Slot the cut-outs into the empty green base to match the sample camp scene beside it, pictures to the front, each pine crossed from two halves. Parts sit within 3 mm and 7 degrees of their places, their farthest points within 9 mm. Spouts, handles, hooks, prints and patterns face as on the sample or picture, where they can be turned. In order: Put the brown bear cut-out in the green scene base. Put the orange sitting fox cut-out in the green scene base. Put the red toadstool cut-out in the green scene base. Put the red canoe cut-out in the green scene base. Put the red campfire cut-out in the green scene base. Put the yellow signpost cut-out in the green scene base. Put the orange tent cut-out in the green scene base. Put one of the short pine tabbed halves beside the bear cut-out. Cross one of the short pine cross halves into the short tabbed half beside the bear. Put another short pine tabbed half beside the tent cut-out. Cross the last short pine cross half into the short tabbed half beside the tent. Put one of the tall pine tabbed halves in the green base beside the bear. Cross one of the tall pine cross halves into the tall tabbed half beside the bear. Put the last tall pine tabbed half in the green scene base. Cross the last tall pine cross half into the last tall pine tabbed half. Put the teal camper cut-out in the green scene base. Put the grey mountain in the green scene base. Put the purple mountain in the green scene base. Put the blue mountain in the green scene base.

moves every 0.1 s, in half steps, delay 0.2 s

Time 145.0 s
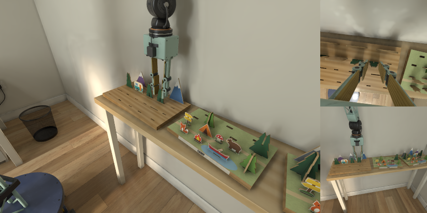C533 R501587418500600500572500431042e454395400

R500500500500500500466
hold
hold
hold
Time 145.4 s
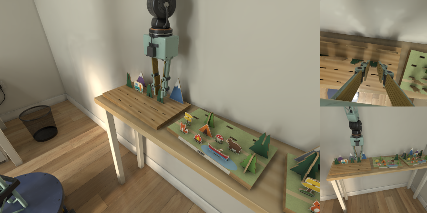C533 R501587418500600500573500431029e454395400

hold
R500488500
R500474500
R502450497500502500500
R509434492500506500500
R528430472499518502500
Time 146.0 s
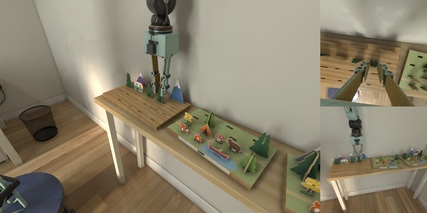C533 R501583418500600500572500431029e453393400

R546438453499528502500
R558454439501536503500
R562464436500538500500
R563476435498538499500
